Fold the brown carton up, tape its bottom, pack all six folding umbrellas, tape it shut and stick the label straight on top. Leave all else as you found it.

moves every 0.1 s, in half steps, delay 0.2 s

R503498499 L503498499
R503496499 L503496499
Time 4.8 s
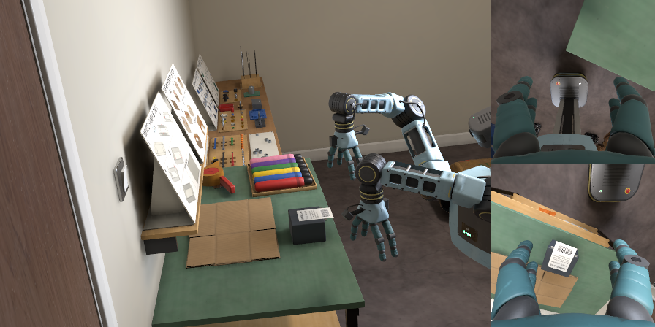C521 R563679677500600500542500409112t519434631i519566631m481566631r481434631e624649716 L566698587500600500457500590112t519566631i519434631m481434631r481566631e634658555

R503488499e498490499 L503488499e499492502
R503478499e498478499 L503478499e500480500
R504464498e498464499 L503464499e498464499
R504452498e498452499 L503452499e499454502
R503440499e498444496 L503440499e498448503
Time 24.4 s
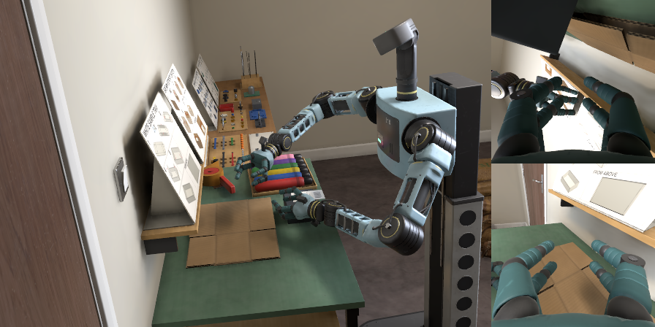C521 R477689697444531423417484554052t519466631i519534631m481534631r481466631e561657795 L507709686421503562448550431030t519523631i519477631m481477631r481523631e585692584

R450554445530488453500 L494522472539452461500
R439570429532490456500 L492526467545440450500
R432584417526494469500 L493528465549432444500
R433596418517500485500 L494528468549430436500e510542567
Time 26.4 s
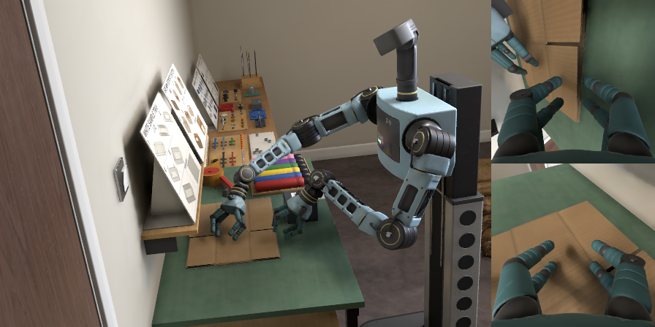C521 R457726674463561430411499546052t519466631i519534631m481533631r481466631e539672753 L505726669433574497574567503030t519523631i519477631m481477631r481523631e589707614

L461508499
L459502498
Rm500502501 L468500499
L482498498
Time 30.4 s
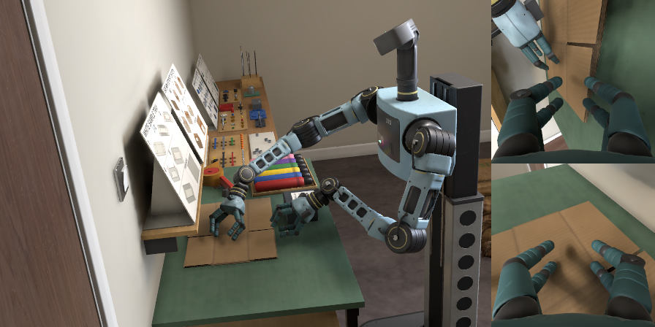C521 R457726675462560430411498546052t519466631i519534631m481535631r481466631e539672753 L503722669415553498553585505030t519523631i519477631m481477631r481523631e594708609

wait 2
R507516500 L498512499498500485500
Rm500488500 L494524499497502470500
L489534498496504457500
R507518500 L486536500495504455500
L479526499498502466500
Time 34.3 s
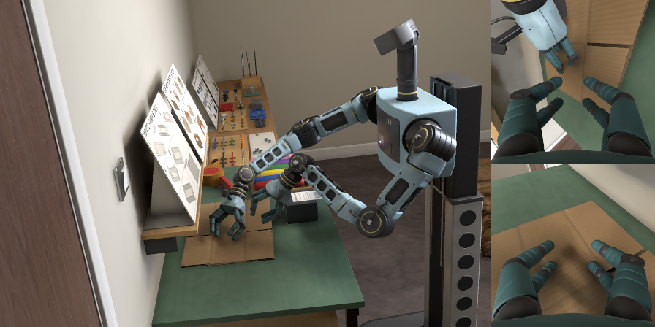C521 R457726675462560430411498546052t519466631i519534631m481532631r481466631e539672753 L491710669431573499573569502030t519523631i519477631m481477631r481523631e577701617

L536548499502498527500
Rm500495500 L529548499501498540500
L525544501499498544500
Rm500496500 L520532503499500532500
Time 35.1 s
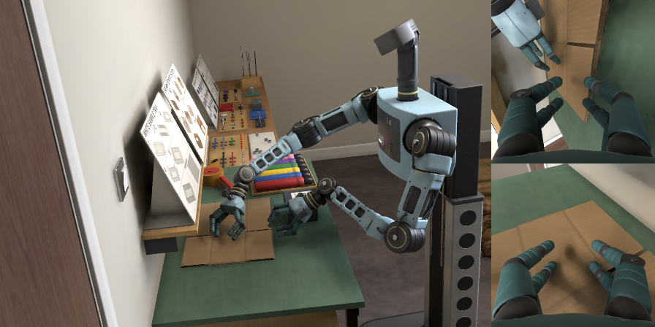C521 R457726675462560430412498547052t519466631i519534631m481533631r481466631e539672753 L502722669415553499553585504030t519523631i519477631m481477631r481523631e593708610

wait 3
Rm500498501 L498502499
Le494496494
hold
hold
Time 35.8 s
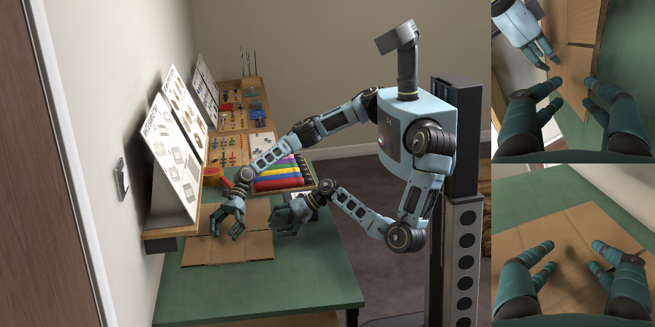C521 R457726675462560430412498547052t519466631i519534631m481533631r481465631e539672753 L502722669415553499553585504030t519523631i519477631m481477631r481523631e593708609

Rr500496501
Rm500499500
hold
L498504499500500496500
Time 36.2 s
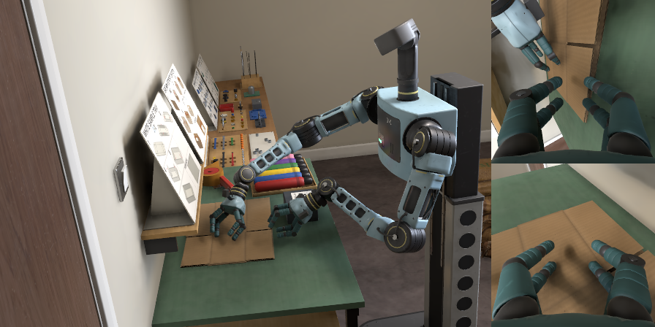C521 R457726675462561430412498547052t519466631i519534631m481533631r481465631e539672753 L502722669415553499553585504030t519523631i519477631m481477631r481523631e593708609

Rm500499500 L496512500498502485500
L493518500497502475500
Rr500496500 L493522500496502469500
R504520500 L493524500497502467500
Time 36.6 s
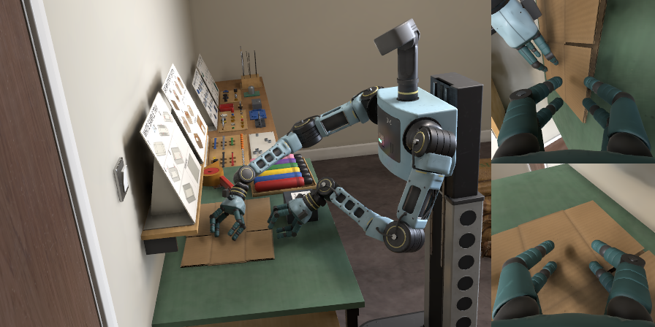C521 R457726675462561430411498546052t519466631i519534631m481534631r481466631e539672753 L501724668419558499558581503030t519523631i519477631m481477631r481523631e591707610

L491524499497502467500
Rm500499501 L487520499498502473500
Rr500497501 L475512499499502483500
Rm500500501 L468506499
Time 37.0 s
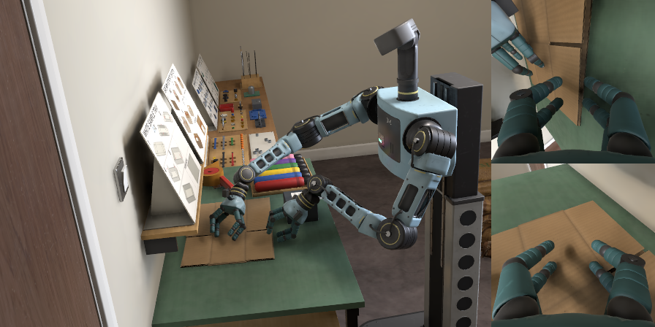C521 R457726675462560430411498546052t519466631i519534631m481534631r481466631e539672753 L500728668430571498571570501030t519523631i519477631m481477631r481523631e587706613

L461502499
L465500499
L477500500
hold
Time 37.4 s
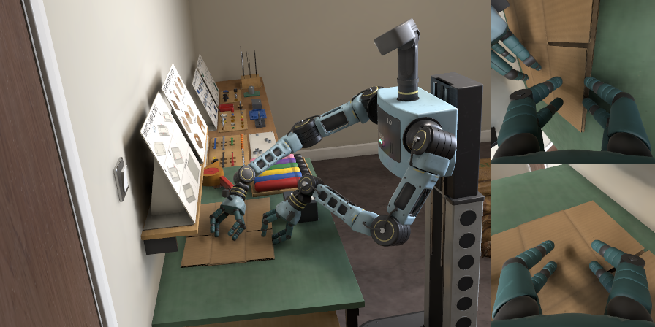C521 R457726674462560430411498546052t519466631i519534631m481534631r481467631e539672753 L495728668433574499574567500033t519526631i519477631m481477631r481525631e583704615

L484504499t500495499
Rm500497500r500494500 Lt500494499r500495499
Rm500496500 L487502499t500493499r500494499
Rr500493500 L487500499t500492499r500493499
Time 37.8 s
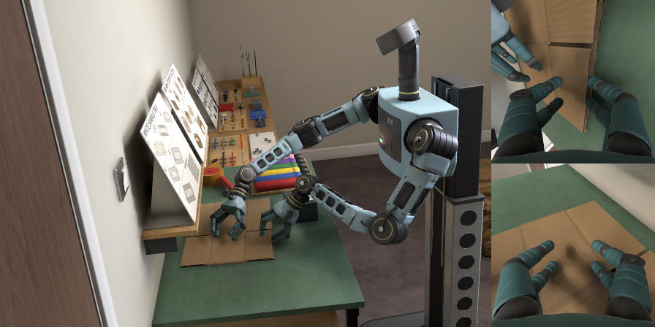C521 R457726674462560430412498547052t519466631i519534631m481536631r481468631e539672752 L495728668434575499575566500035t519528631i519477631m481477631r481527631e582704616

Rm500495500 L487498499t500491499r500492499
L488496500t500490499r500491499
Rm500494500r500493501 L488494500t500489499
Rr500492501 L488492500t500488498r500490498
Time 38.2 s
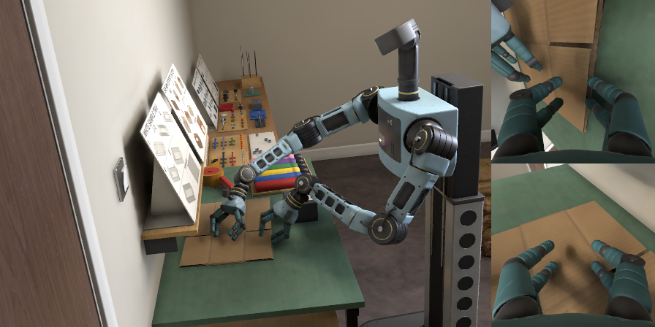C521 R457726674462560430412498547052t519466631i519534631m481537631r481467631e539672752 L494728668434575499575566500034t519528632i519477631m481477631r481527632e582704616

Rm500493500 L486490500r500490498
L486488500t500487497r500489498
Rm500491499 L484484499r500491498
Rr500491500 L481476500t500486497r500496499
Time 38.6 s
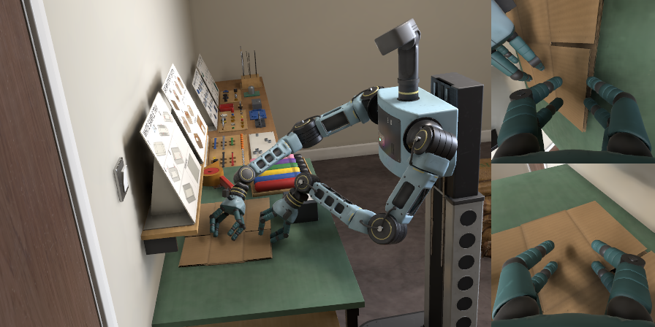C521 R457726675462560430412498547052t519466631i519534631m481537631r481467631e539672752 L494726668434575499575566500034t518527632i519477631m481477631r481521631e581704616

Rm500490499 L477468500t500485496
Rm500489499 L471458501
Rm500488499 L467450500t500487497r500501500
Rm500487499 L458446500t500486497r500504501
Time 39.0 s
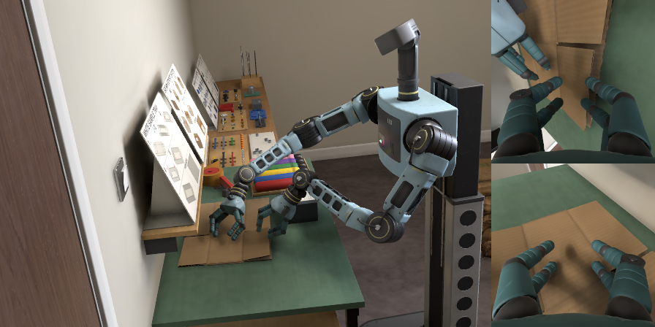C521 R457726675462560430412498547052t519466631i519534631m481538631r481466631e539672752 L492722668434575499575566499032t518525631i519477631m481477631r481518630e579702617

Rm500487499 L453446499t500486497
Rm500486499r500493501 L454450497r500503501e464474508
L463456498500496507500
Rm500486498 L489470498
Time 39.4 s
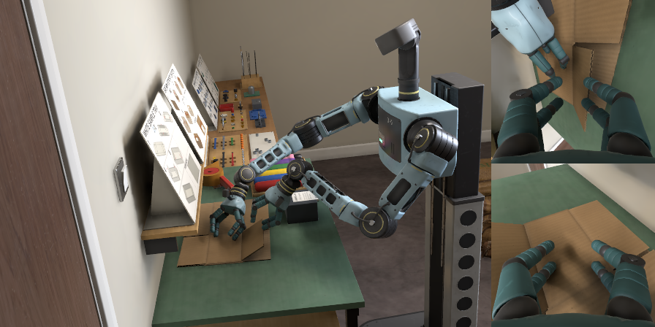C521 R457726675462560430412498547052t519466631i519534631m481537631r481465631e539672752 L487712668434575500575566500024t518517629i519477631m481477631r481522631e574698619

Rm500487499r500495501 L527488498501498506500t500507502r500501500
Rm500488499r500497501 L554510493503500502500t500511503
Rr500498501 L565534494506500499500
Rr500499500 L560548495506500506500t500505501
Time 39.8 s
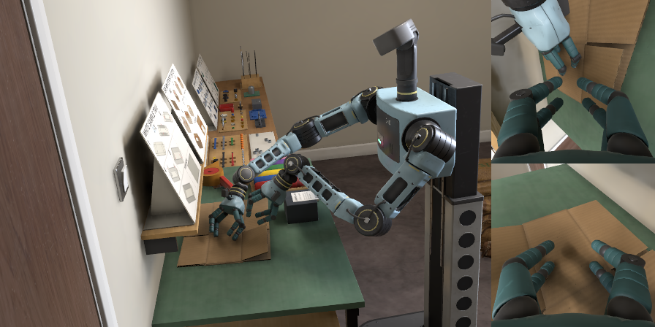C521 R456726675462560430411498546052t519466631i519534631m481534631r481463631e539672753 L489710668432573500573568501026t518519631i519477631m481477631r481523631e574699618

L549552497504498519500
Rr500499500 L537552497502498534500
Rr500500501 L531550500501498543500
Rr500501501 L525540501501500540500
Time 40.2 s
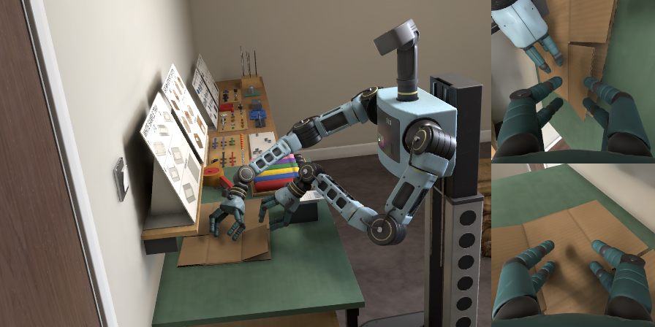C521 R457726675462560430412498547052t519466631i519534631m481534631r481463631e539672753 L496717668426567501567574503029t518522631i519477631m481477631r481523631e584705613

Rm500487499 L515526502
Rr500501500
Rr500502500
hold
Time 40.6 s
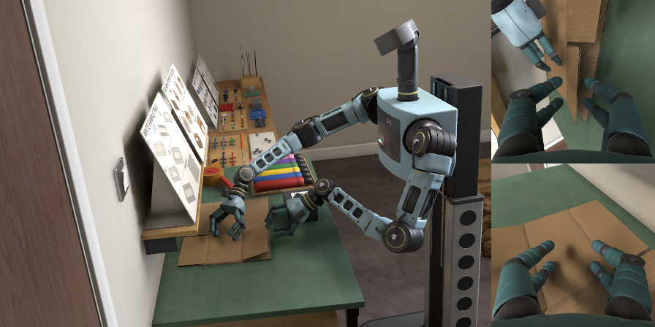C521 R457726675462560430412498547052t519466631i519534631m481535631r481464631e539672753 L499722668415553501553585503029t518523631i519477631m481477631r481523631e592708609

hold
Rt500491500i500509500m500497500r500493500 L485508498500500504500t500495500i500505500m500505500r500495500
Rm500498500r500491500 L469518497499500509500
Rm500500501r500490500 L455524496499500513500t500495500i500505500r500495500e485494502
Rm500501501r500489500 L451526495500500514500t500495500i500505500m500505500r500495500
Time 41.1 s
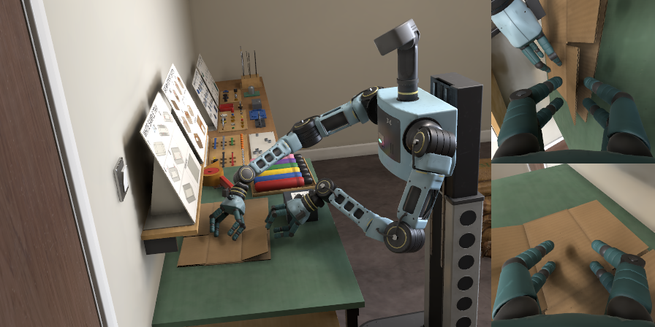C521 R457726675462560430412498547064t519459631i519539631m481535631r481464631e539672753 L497723668414551501551586503023t518519631i519480631m481480631r481520631e592708609

R507514497m500503501r500488499 L448526496500502514500t500495500i500505500m500505500r500495500
R506508499m500504501r500489499 L451526495501502513500t501500500i500505500r500495500
R506500499m500505501 L464520497t500501500i500505500m500505500r500495500
R504490500m500506501r500499500 L479512499i500505500m500505500r500495500
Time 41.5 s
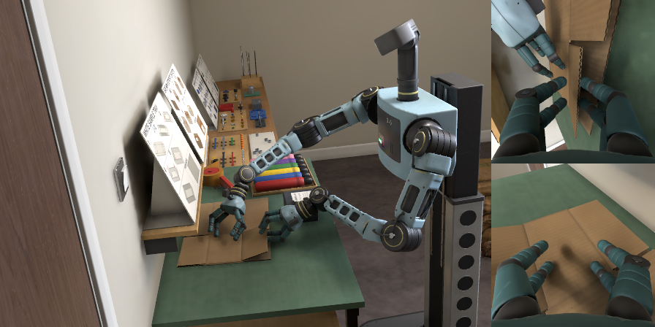C521 R457726675462561430412498547069t519457631i519542631m481536631r481456631e539672753 L490727667411545501545589503014t518515631i519485631m481484631r481515631e589707610

R503480499m500506500r500504500 L493504500501500503500i500505500m500505500r500495500
R502472501m500506500r500505500 L498502499499500502500i500505500m500505500r500495500
R503468499m500503499r500504500e495478508 Li500505500m500505500r500499500
R504464505 Li500505500m500505500
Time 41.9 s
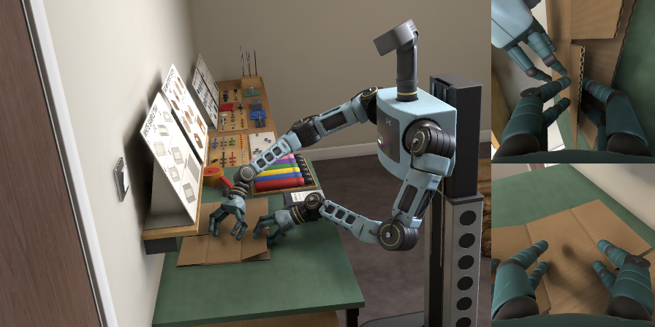C521 R457724675463561430412500547069t519457631i519543631m481542632r481454631e539670755 L486728667409542501543590503007t518515631i519491631m481490631r481510632e589707611

R513444525 Lt500499500i500501500m500501500r500497499
R523422550 Lt500491497i500512494m500512494r500484493
R533408572m500499500 Lt500484493i500523486m500522486r500473485
R538408587 Lt500481490i500530479m500529480r500467478
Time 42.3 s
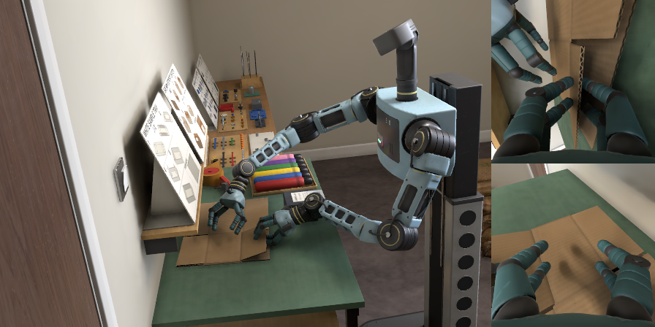C521 R458716678463561430412500547069t519457631i519543631m481544631r481456631e539665761 L486729667409542501542591503002t518512630i519494631m481494631r481510632e589707611

R538422602500494500500
R536442612499488502500 Li500528480m500527481
R534466623499484502500e551492577 L506496499503500499500
R530484630499482502500 L508492498506500499500
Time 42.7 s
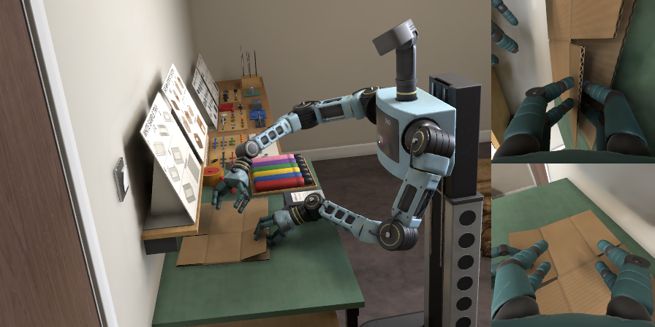C521 R463704691463561430411499546069t519457631i519543631m481543631r481456631e545659778 L486729667409542501542591503000t518509629i519496630m481495630r481508631e589707611

R529494631499480502500 L519484496512500496500
R529498631499480502500 L529476492517500492500
R529500631499480502500 L541470490524498489500
R528500633498480503500 L551466490528498489500
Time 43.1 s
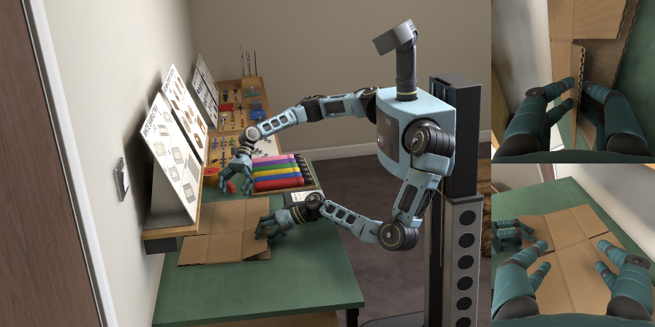C521 R468701712469560426407498538069t519457631i519543631m481543631r481456631e554659788 L488727667410543503543590507000t518509629i519496630m481495630r481508631e590707609

R528502633498480503500 L558464487531498489500i500526481
R528502633498480503500 L559464485532498490500e534502465
R528502633499480502500 L552462481533500488500
R526500625499482502500e507492507 L539464479533500488500i500525483r500470480
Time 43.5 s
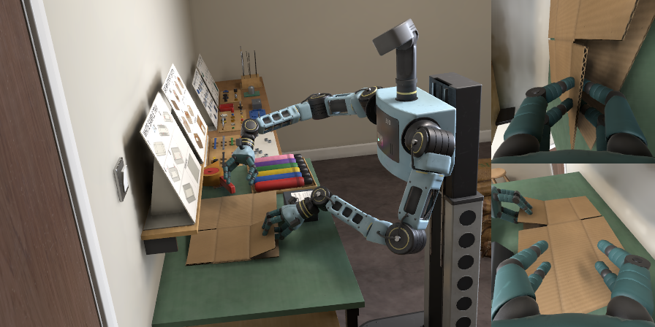C521 R473702736477559423404497526069t519457631i519543631m481543631r481456631e560659794 L497721665413549510550584522000t518510629i519497629m481494630r481507631e596708604

R519500590499486502500 L525474483525500490500
R513498548 L514484490515500495500
hold
hold
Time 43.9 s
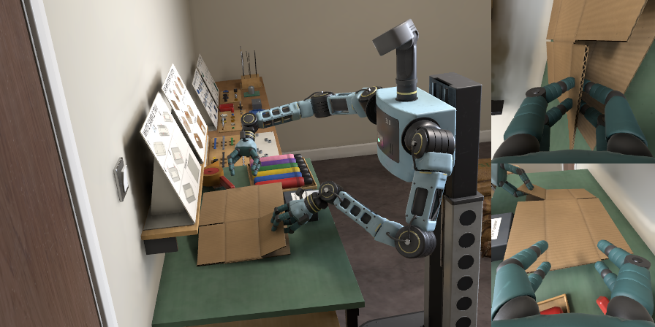C521 R476702752483558420402496519069t519457631i519543631m481543631r481456631e562658795 L502717663416552516554577533000t518510629i519497629m481494630r481507631e599707599

hold
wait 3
R506498499
hold
hold
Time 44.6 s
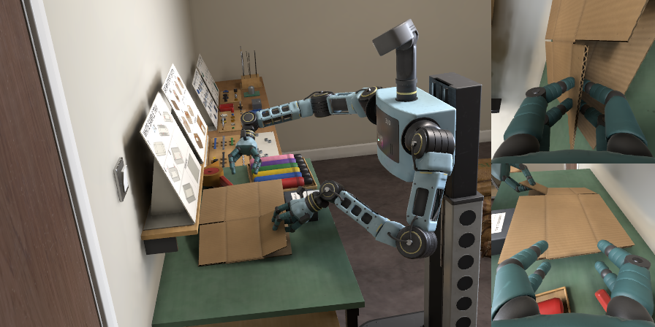C521 R476702753483558420402496518069t519457631i519543631m481543631r481456631e562658795 L502717663416552517554577534000t518510629i519496629m481494630r481507631e599707599

hold
hold
R502524497495504497500
R503548495488506493500
R503564488485508490500
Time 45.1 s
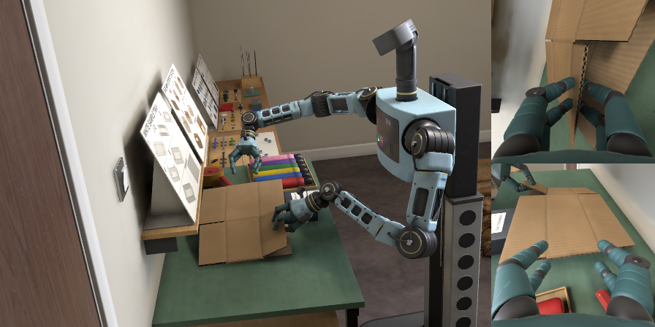C521 R477702753483558420402497518069t519457631i519543631m481543631r481456631e562658795 L502717663416552517554577534000t518510629i519496629m481494630r481507631e599707599

R502562482485506490500
R504544472490504494500
R504524463 L503498499504502500500
R504508455
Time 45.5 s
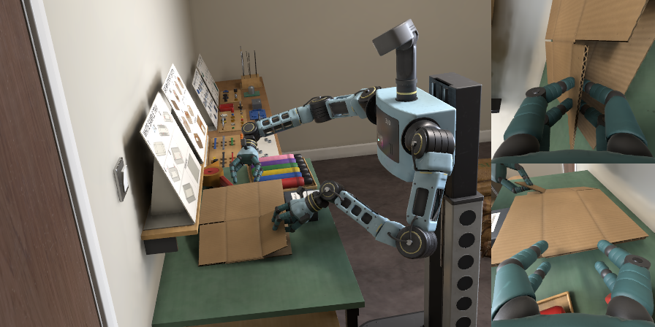C521 R477712751484552416402504521069t519457631i519543631m481543631r481456631e560664792 L502717663416552517554577534000t518510629i519496629m481494630r481507631e599707599

R504500453 L504498498504502500500
R501488456506492501500 L502490489515504498500
R499476460512484500500 L501482479528506494500
R497466460519476500500r500501500 L500474469539508491500
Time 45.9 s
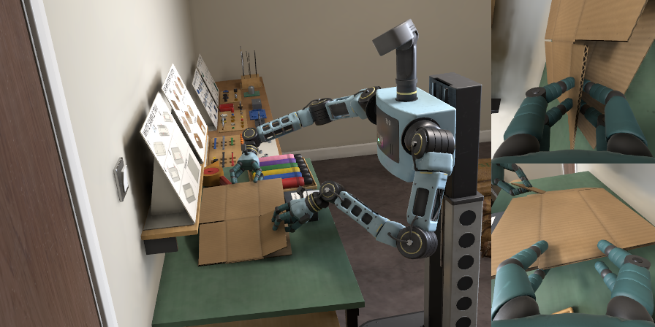C521 R477713743485552416402503520070t519457631i519543631m481543631r481456631e560664792 L502716662417552520555575537000t518510629i519497629m481494630r481507631e600707599

R498464458523472500500r500501500 L502474463542508489500
R499464460523474500500t500500501r500501501 L501474461544510490500t501482490i500523484
R501466461521478501500 L501478461544510490500
R503468462515484502500r500502501 L499478460545512493500i500522485
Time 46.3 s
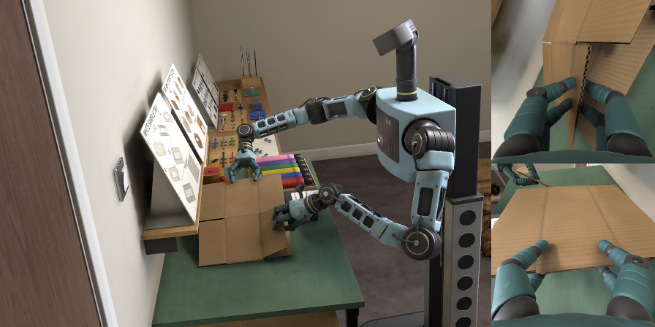C521 R476708738496561421400502507068t520459631i519543631m481543631r481456631e554662788 L502713658420551532560564548000t518512630i519498629m481494630r481507630e602704591

R506466461510490504500t498497500 L500478458545512493500
R507464459508494503500t498496500r500503500e489480495 L498478454546514491500t501480489i500521486
R505462458i500499501e487478494 L496480453546514491500
R504464453507496500500t497495500 L495480452546516491500
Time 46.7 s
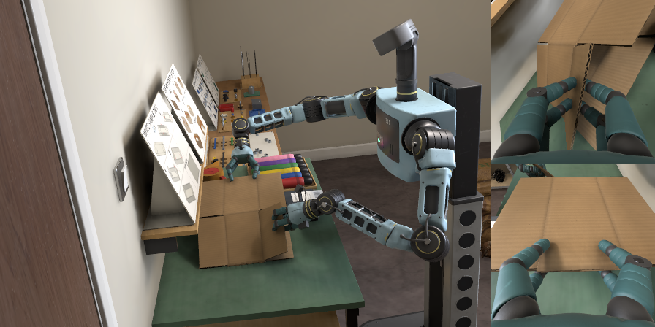C521 R476703732499565424400500501068t521460631i519544631m481543631r481456632e552659787 L502710652425546548567548557000t518512630i519498629m481494629r481507630e604699582

R503466450507496500500i500498501 L496484450546516491500
R503468446507498500500t496495500m500501501 L495486447546516491500i500519488r500472482
R503470443507498500500 L492490448547516492500
R504474441507498500500m500501500r500502499 L493492451546514494500
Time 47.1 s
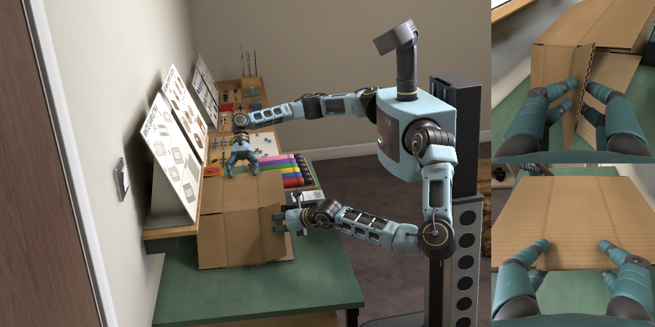C521 R476697725500566425400500500070t520457631i519544631m481542631r481457632e551656786 L501707644433538563574530560000t518514631i519500628m481493629r481506630e605689571

R505478439t496497499 L495494455550512496500i500516490r500473483
R504482437506498501500 L499498460549508497500t501477487i500514491r500474483
R505486435 L500502462550506499500
R506488433504496500500i500497501m500501500 L502508466549504500500i500512492r500477485
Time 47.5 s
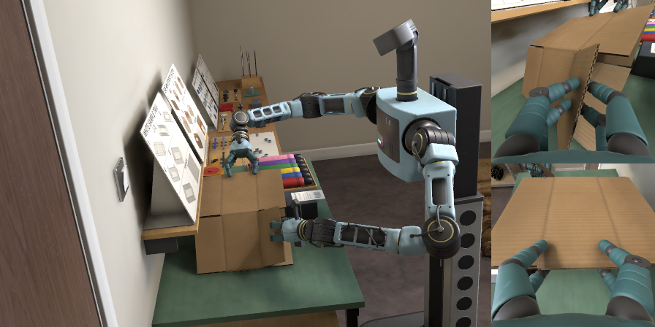C521 R476692716499568427400500501071t519457631i519544631m481543631r481458631e549655783 L500706635437525574578515561000t518516631i519502628m481490630r481504629e608689571

R505492432504496500500t497498500r500500501 L503512469552504500500r500479487
R506496430 L504516472552504500500t502475486m500535480r500481489
R505502432i500496501r500499501 L503518473550504499500i500512493m500537479r500484491
R504504444502498497500i500496500 L502516485539504498500i499511493m500539478r499487493
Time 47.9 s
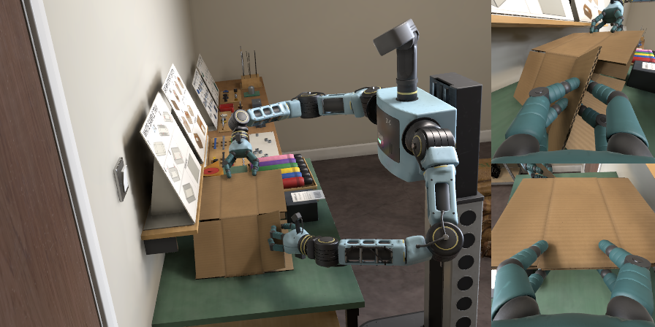C521 R476690707498570429400498501071t519457631i519544631m481543631r481458631e546654780 L500707626437504578578500563000t517516631i519502627m481483632r481499626e610697579

Rt497498500m500501499 Lt502476488i500520484r500480486
R505508473500498496500i500495500r500498500 L503512511518506494500
Rt496498501
R504510479i500495501 L501510513
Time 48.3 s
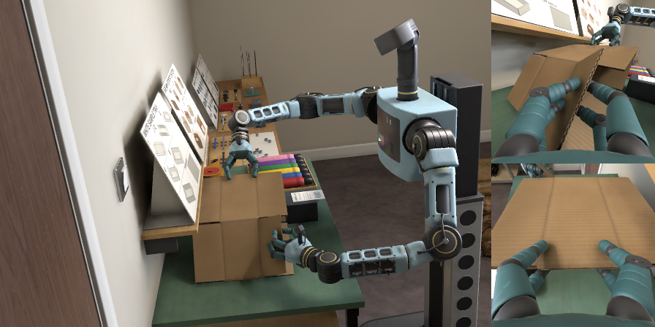C521 R477689703499571430400499500071t519457631i519544630m481543631r481458631e544654778 L500708624437496577577495563000t516517631i519503627m481481632r481497626e610700583

hold
R503508480507498497500r500498500e494488491 L501508513
R504502486518498497500i500495502m500502501e488480485 L501504513
R504498490530498497500r500497501e487466483 L501500513
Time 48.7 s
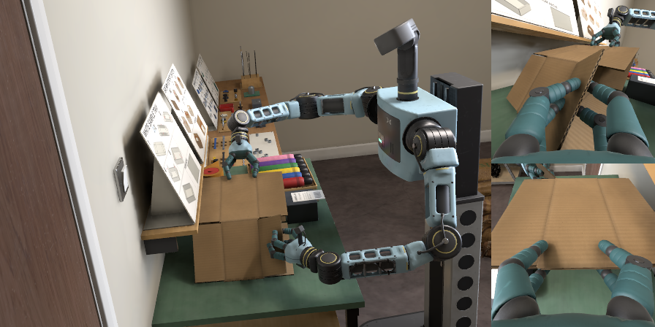C521 R477689703499571429400499500071t519456631i519544630m481543630r481458631e544654777 L500708624437495577577495563000t516517631i519503626m481481632r481496625e610701583

R505494496537498497500t497499500i500494502r500497500e481468474 L501496513
R506492501540498499500 L503492514
R506490506542498498500t498499499m500501499r500499499 L503490514
R507492507537496497500t500504499i500491500m500494499r500505499 L505488515
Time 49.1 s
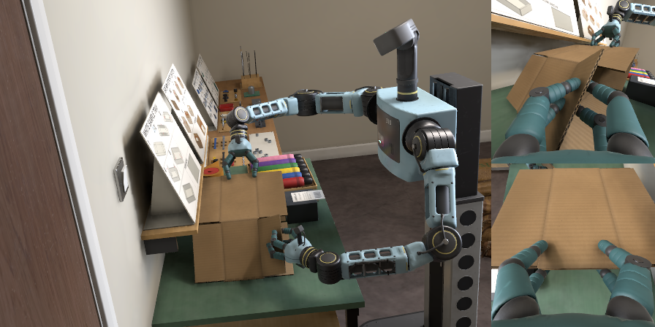C521 R476688703499580441400499500071t518456631i519543631m481542632r481458632e543649776 L499707624437495577578494563000t516516631i519503627m481481632r481496625e610700583

Rt500507500i500487500m500489499r500510499
Ri500490501m500492499r500508500 L505494510
R504508500514498500500t500506500i500493501m500496498r500502500 Li500522483
Rt499505500i500495501m500499498r500497500 Lr500483488
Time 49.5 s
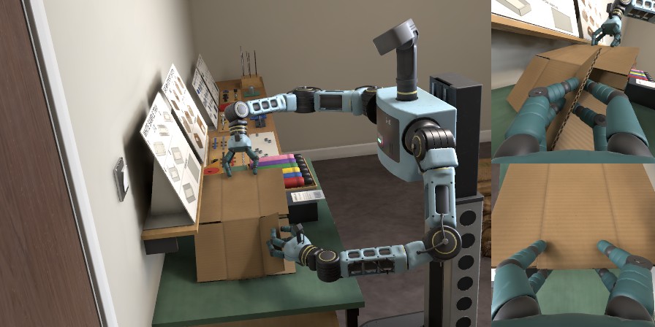C521 R477686705500586450400500500071t519454631i519542630m481539633r481465631e541646774 L500706624437495578578492562000t516516631i519501627m481482632r481496625e610700582

Rt499504500i500497501m500500498r500496500
Rt499502501i500497502m500501499r500495500
Ri500498502r500494500
R504506498507498500500i500499502m500502499
